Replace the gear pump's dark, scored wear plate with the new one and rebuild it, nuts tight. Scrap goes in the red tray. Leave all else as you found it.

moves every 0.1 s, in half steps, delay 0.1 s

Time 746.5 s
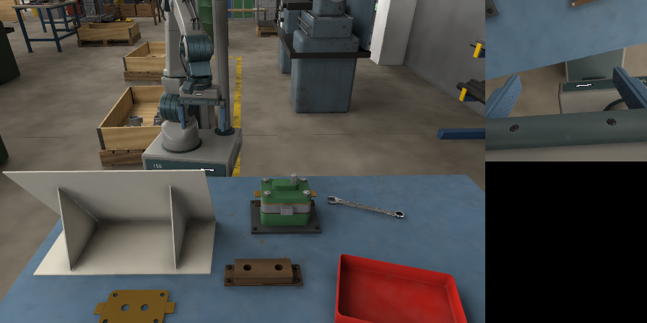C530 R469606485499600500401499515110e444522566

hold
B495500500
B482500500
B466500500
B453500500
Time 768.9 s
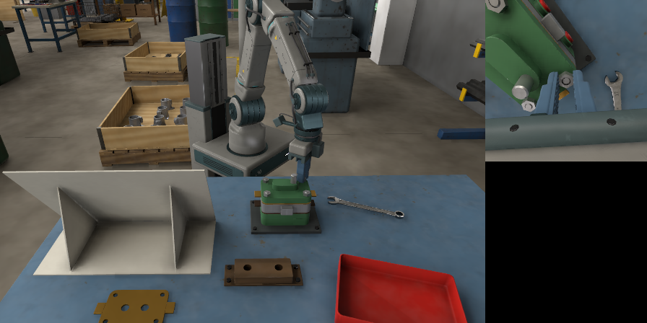C530 R539630452499600500544501590016e515527524

R500500500500382500500
R500500500500380500500
R500500500500380500500
R500500500500382500500e484500494
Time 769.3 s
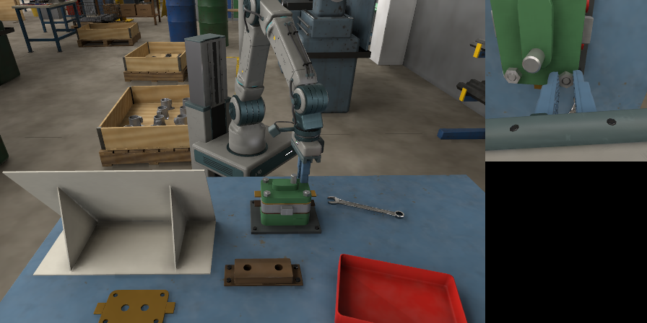C530 R539630452499600499463500593016e514527524

R500500500500382500500
R499500501500382500500
R499500501500380500500
R499500501501380501500
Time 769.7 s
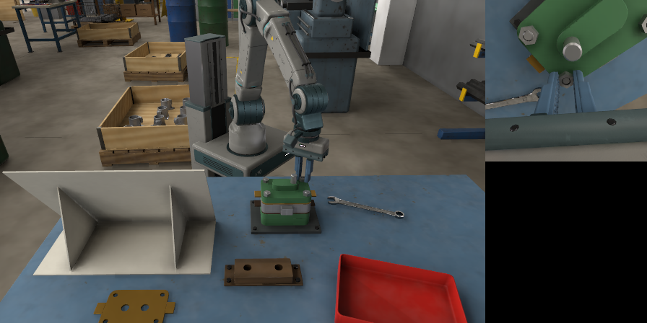C530 R540630452500600499403500523016e511527523

R499500501501380501500
R497500503501382501500
R497500503501382501500
R497500503501380501500
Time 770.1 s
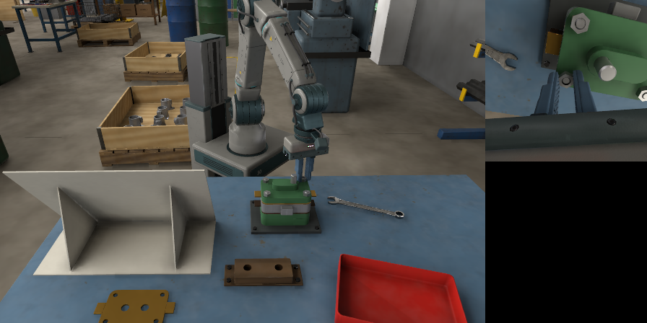C530 R540630452500600500413500450016e509527522

R497500503501380501500
R497500503501382501500
R496500502500382500500e481502494
R496500502500380500500
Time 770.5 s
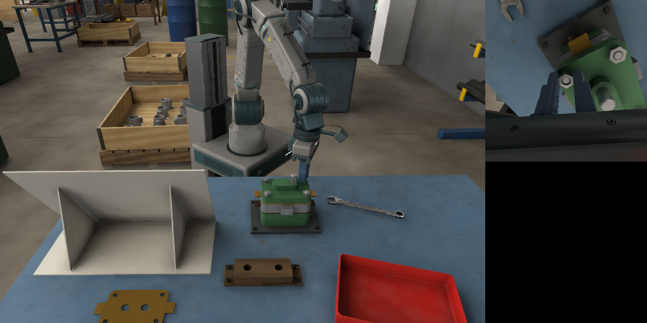C530 R540630452499600500481500402016e507527521

R496500502501380501500
R496500502501382501500
R496500502500382500500
R497500500500406500500
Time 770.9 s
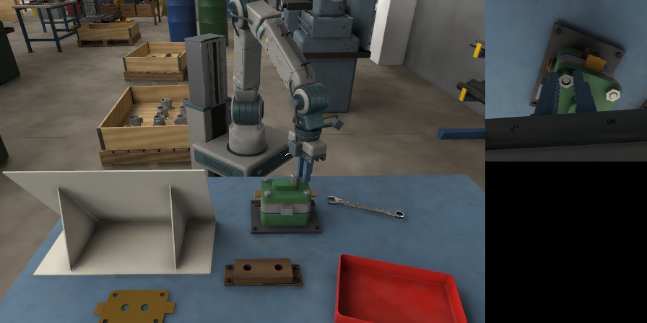C530 R540630452499600500570500428016e504528519

R497500500500452500500
hold
hold
R496500499500500500510
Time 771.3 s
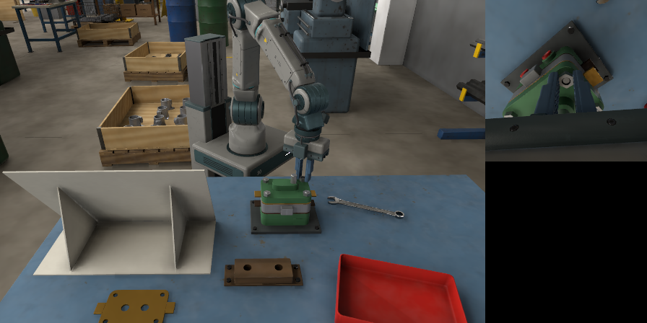C530 R540630452499600500583501445016e503528519

R496500499500500500508
hold
hold
R501500501499510501500
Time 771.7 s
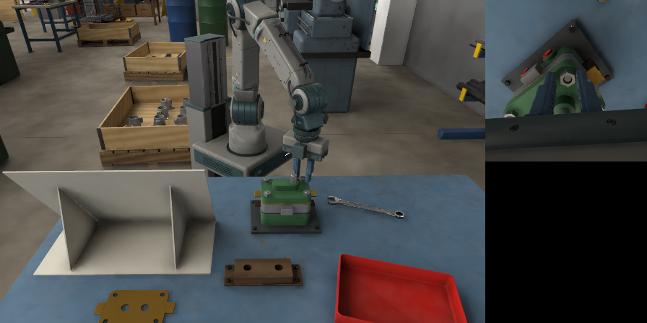C530 R539630452499600500584501445024e503528519

R500500500499548501500
R500498500500590500500
R500498500500612500500
R500500500500616500500
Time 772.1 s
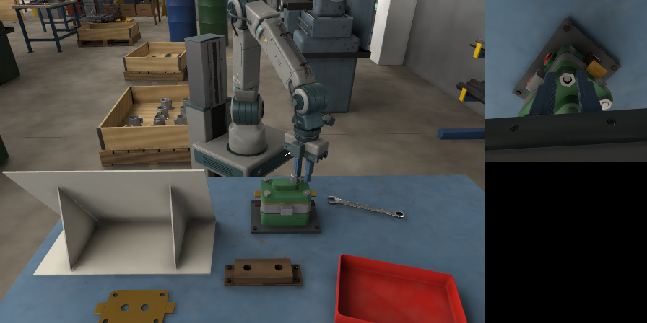C530 R539630452499600500553500415024e505527520

R503500500500616500500
R500500500500616500500
R500500500500616500500
R500500500500616500500
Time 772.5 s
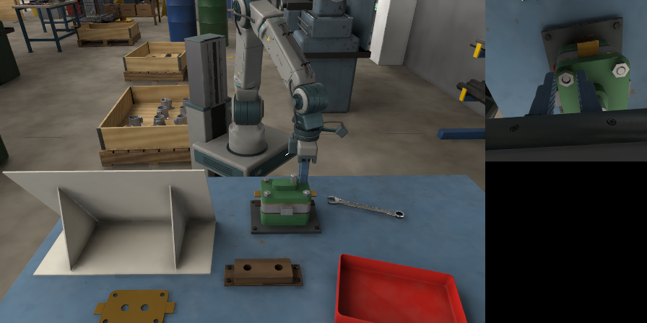C530 R539630452499600500463500407024e508527521

R500500500500616500500e504500501
R500500500500616500500
R500500500500616500500
R501500501500616500500
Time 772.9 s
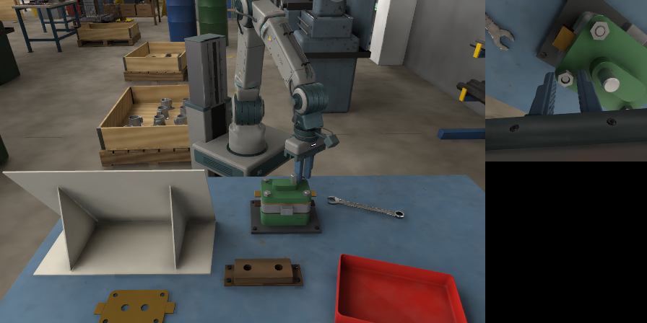C530 R539630452499600500410499456024e509527522

R500500500500616500500
R499500499500616500500
R500500500500616500500
R500500500500616500500
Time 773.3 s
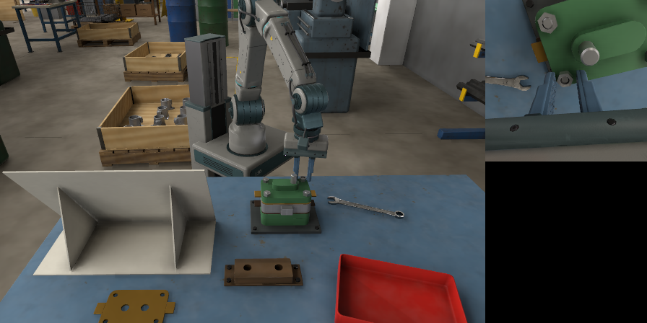C530 R539630452499600500407499537024e512527523

R500500500500618500500
R500500500500618500500
R500500500499616501500
R500500500499608501476
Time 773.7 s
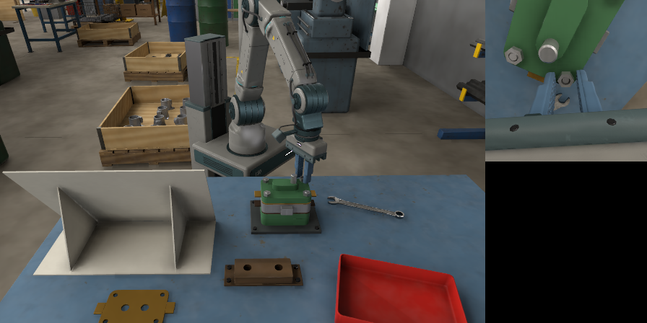C530 R539630452499600500466500594024e514527524

R500500500499570499500
hold
R500500500500504500500
R500500500500492500500
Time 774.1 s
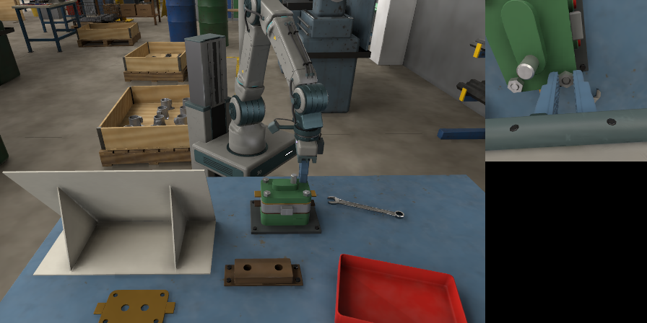C530 R540630452499600499507501600016e515527524

R500500500500454500500
R500500500500410500500
R500500500500388500500e484500494
R500500500500384500500
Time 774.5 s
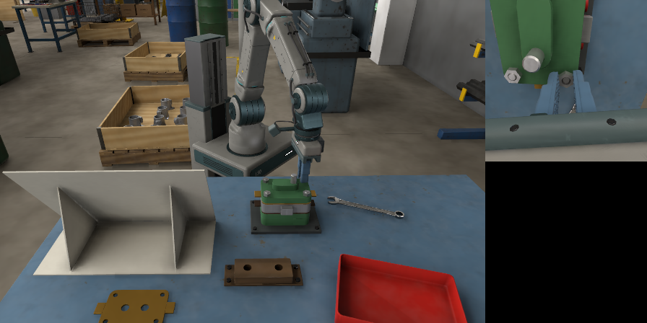C530 R540630452499600499455501589016e513527524

R499500501500384500500
R499500501501384501500
R499500501501384501500
R499500501500384500500
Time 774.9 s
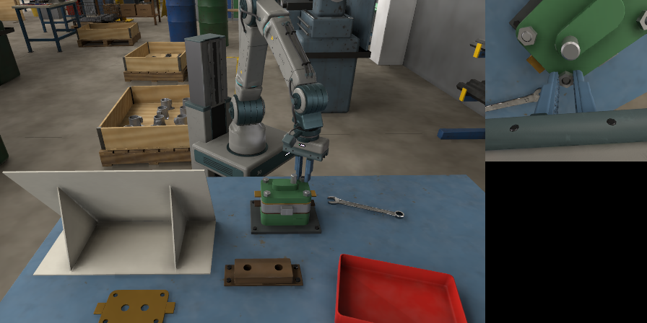C530 R540630452500600499407500537016e511527523

R499500501500384500500
R499500501501384501500
R499500501501382501500
R497500503500382500500
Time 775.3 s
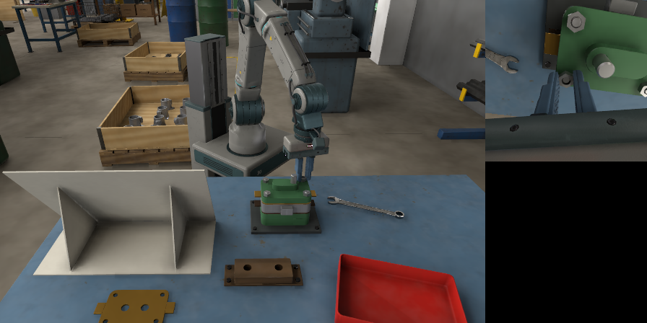C530 R540630452500600500410500456016e509527522

R497500503500384500500
R497500503501384501500e483502492
R496500502501384501500
R496500502500384500500
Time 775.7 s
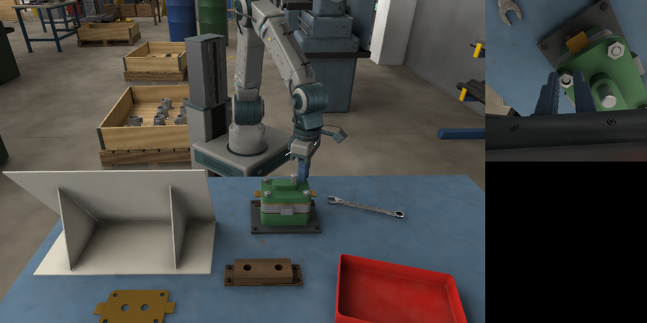C530 R540630452500600500473500404016e506527521

R496500502500384500500
R497500500500384500500
R497500500499384501500
R497500500499392501500
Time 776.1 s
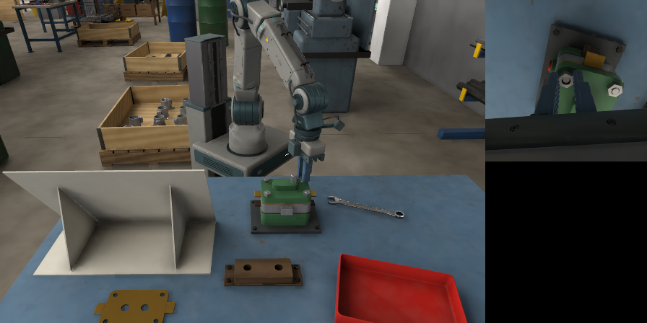C530 R540630452500600500554500416016e504528520

R497500500500430500500
R497500500500472500500
hold
hold
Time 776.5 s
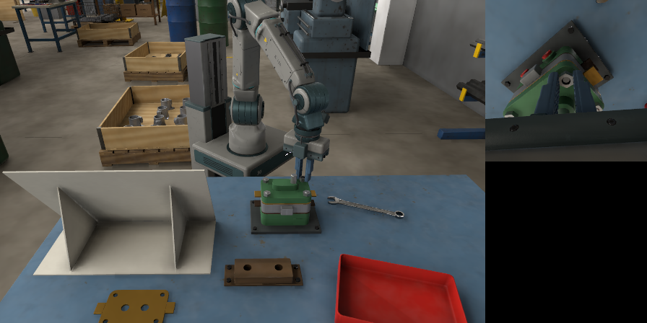C530 R540630452499600500584500445016e503528519

R497500500501502501510
R497500500501502501508
hold
hold
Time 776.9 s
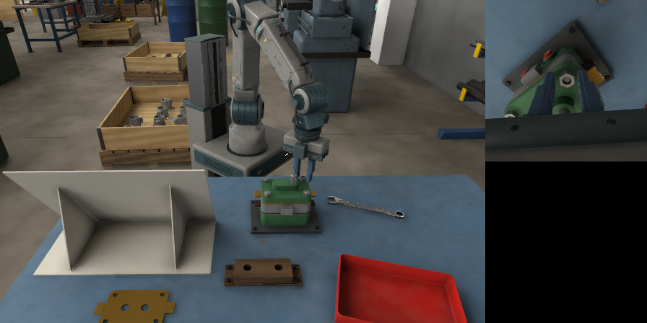C530 R539630452499600501583501445024e503528519

R500498500499508501500
R500498500499546501500
R500500500500588500500
R501500499499612499500
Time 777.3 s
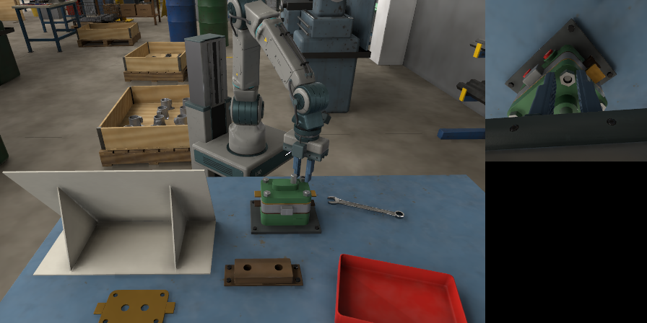C530 R539629452498600500569501428024e504527520

R501500499500616500500
R501500501500616500500
R500500500500616500500
R500500500500618500500
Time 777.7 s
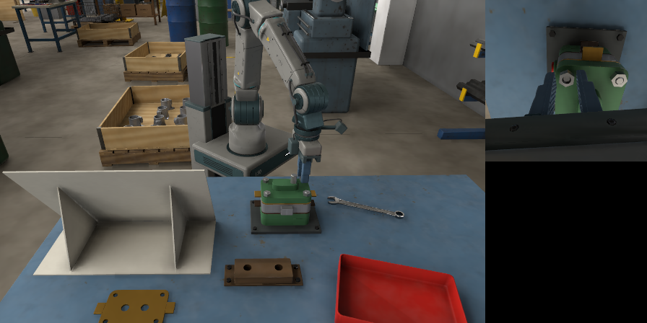C530 R540630452500600500483500401024e507527521

R500500500500616500500e506500503
R500500500500616500500
R497500500500616500500
R500500500500616500500
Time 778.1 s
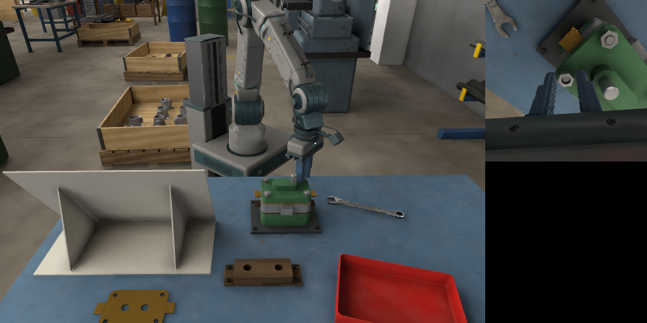C530 R539630452500600500415500447024e509527522

R500500500500616500500
R500500500500616500500
R500500500500616500500
R500500500500616500500
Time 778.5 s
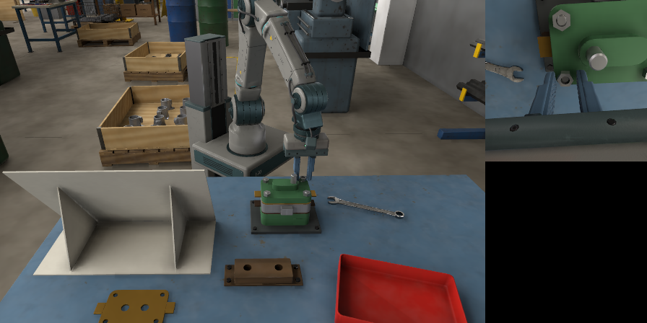C530 R539630452500600499401500517024e511527523

R500500500500618500500
R500500500500618500500
R500500500500616500500
R500500500500616500500
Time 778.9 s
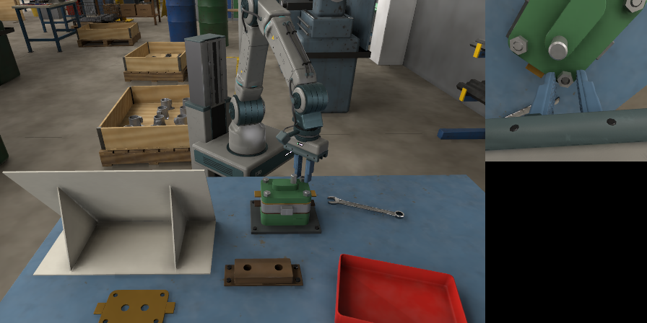C530 R539630452499600499447500585024e514527524

R500500500500608500476e503500500
R500500500500570500500
hold
hold
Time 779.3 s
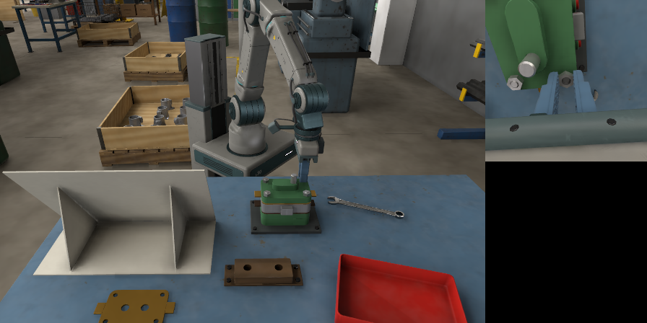C530 R539630452499600500506501600016e514527524

R500500500500492500500
R500500500500454500500
R500500500500412500500
R500500500500388500500
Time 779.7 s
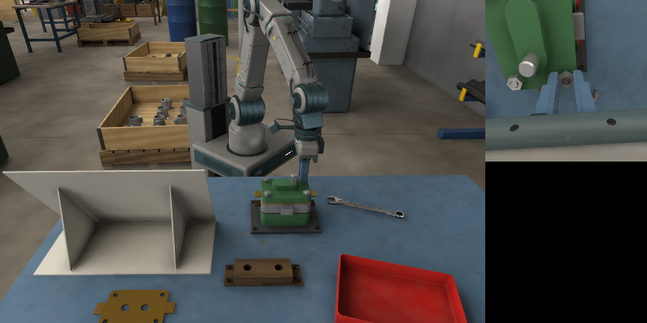C530 R539630452499600499485501599016e514527524

R500500500500384500500
R500500500500384500500
R499500501500384500500
R499500501500384500500
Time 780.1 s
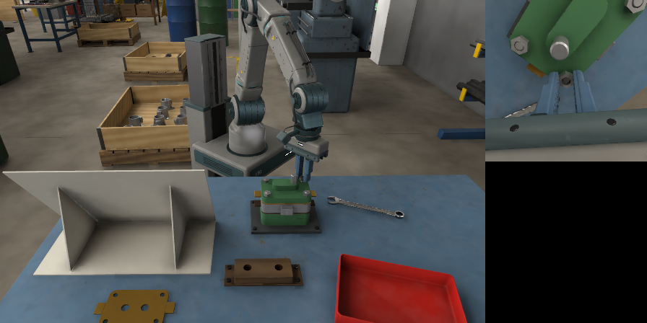C530 R540630452499600499417500555016e512527523

R499500501501384501500
R499500501501382501500
R499500501501382501500
R497500503500384500500
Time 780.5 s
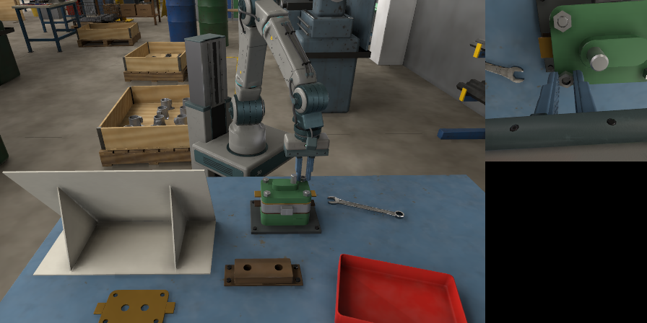C530 R540629452500600499403500475016e510527522

R497500503500384500500e483502492
R497500503501384501500
R497500503501384501500
R496500502501384501500
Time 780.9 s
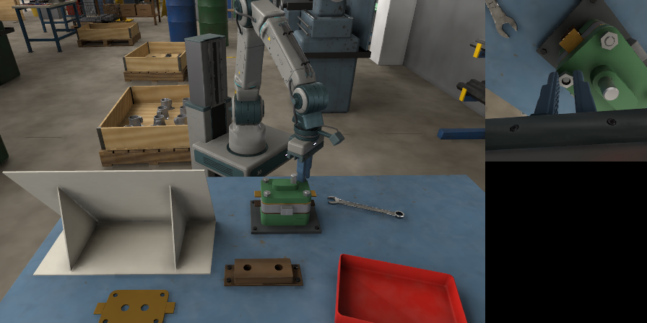C530 R540629452500600500463500407016e507527521

R496500502501384501500
R496500502500384500500
R496500502500384500500
R497500500500384500500
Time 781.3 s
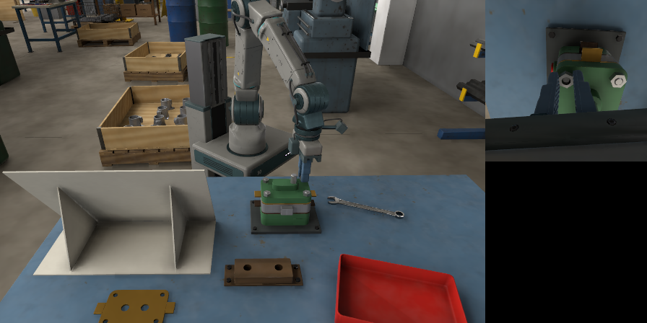C530 R540629452500600500544500410016e505527520

R497500500499390501500
R497500500499430501500
R497500500500472500500
hold
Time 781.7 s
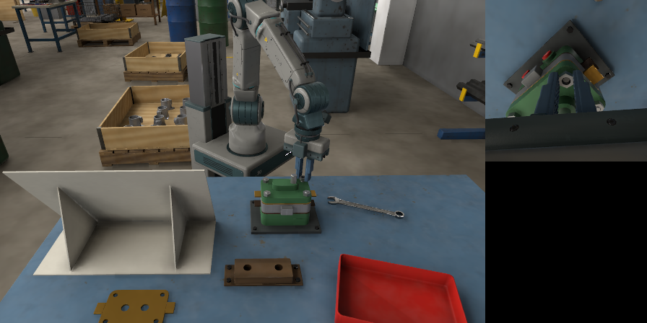C530 R540629452499600500583501444016e503528520

hold
R497500500501502501510
R497500500501502501508
R499500499500508500500
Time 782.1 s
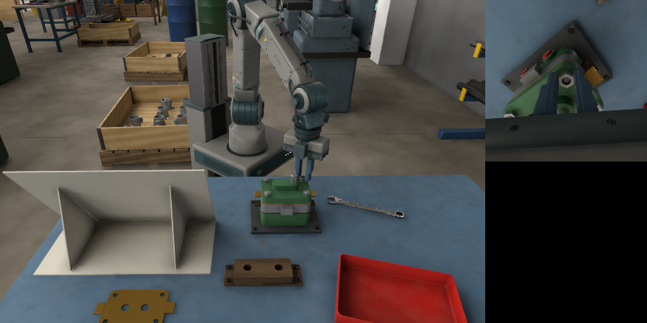C530 R539629452499600500583501445025e503528519

R500500500499548501500
R500498500499590501500
R501498499500612500500
R501500499500616500500
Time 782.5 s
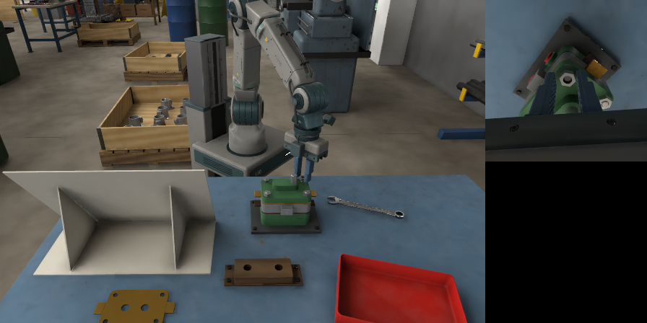C530 R539629452499600500553501415024e505527520

R500500500500616500500
R500500500500616500500e506498505
R500500500500616500500
R499500499500616500500
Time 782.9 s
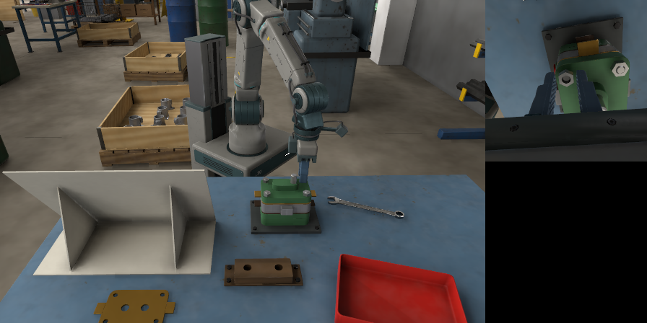C530 R539629452500600500463500407024e507527521

R500500500499616501500
R501500501500616500500
R500500500500616500500
R500500500500616500500
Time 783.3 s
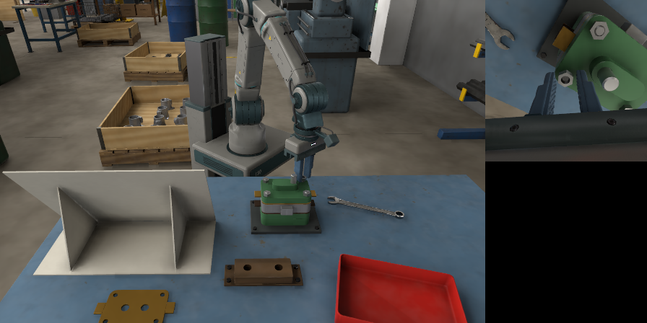C530 R540629452500600500410500456024e510527523

R500500500500616500500
R500500500500618500500
R499500499500618500500
R500500500500616500500
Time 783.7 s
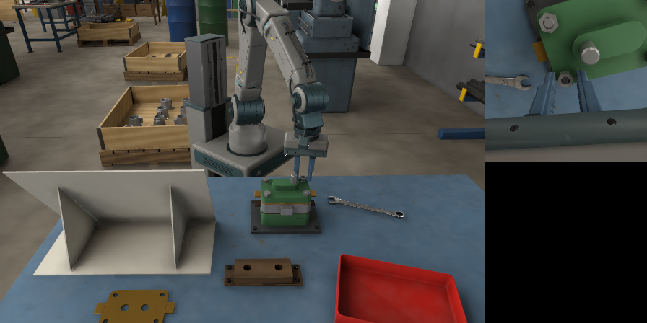C530 R539629452499600499407500537024e512527523

R500500500500616500500e503500503
R500500500500616500500
R499500501500616500500
R500498500500608500476
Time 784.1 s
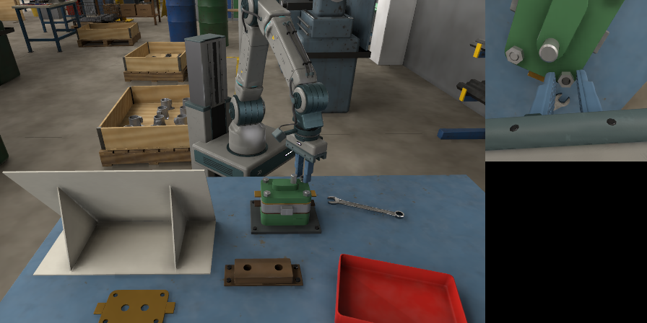C530 R539629452499600500466500594024e514527524

R500500500500570500500
R500500500500528500500
hold
R500500500500492500500
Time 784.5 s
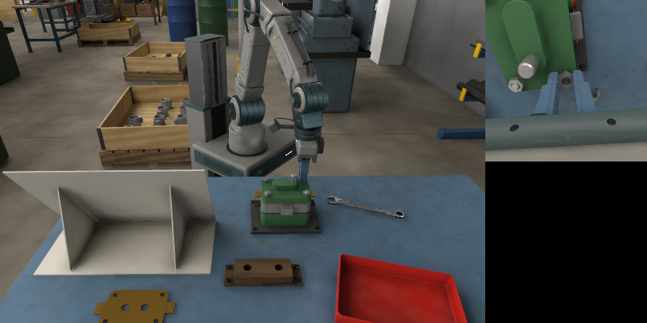C530 R539629452499600500507500600016e514527524

R500500500500452500500
R500500500500410500500
R500500500500388500500
R500500500500384500500
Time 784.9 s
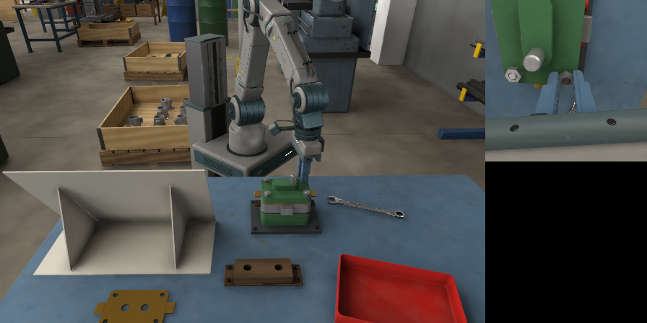C530 R539629452499600499455500589016e513527524

R500500500500384500500
R499500501500384500500
R499500501500384500500
R499500501500384500500
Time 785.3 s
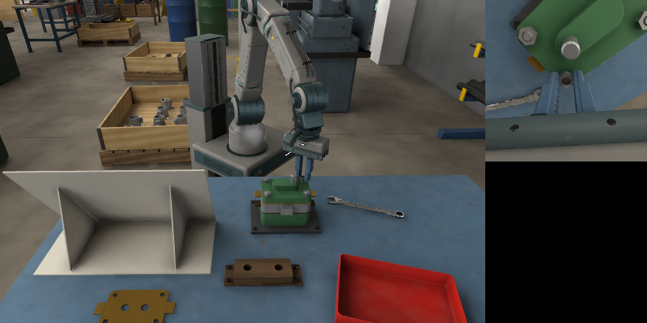C530 R540629452500600499404500527016e512527523

R499500501500384500500e485500492
R499500501501384501500
R497500503501384501500
R497500503501384501500
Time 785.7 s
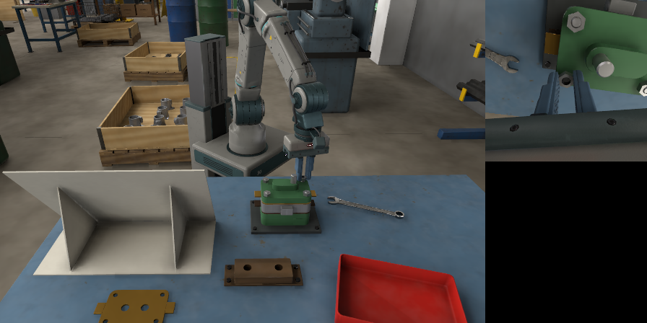C530 R540629452500600500410500456016e509527522

R497500503501382501500
R497500503501382501500
R496500502500384500500
R496500502500384500500
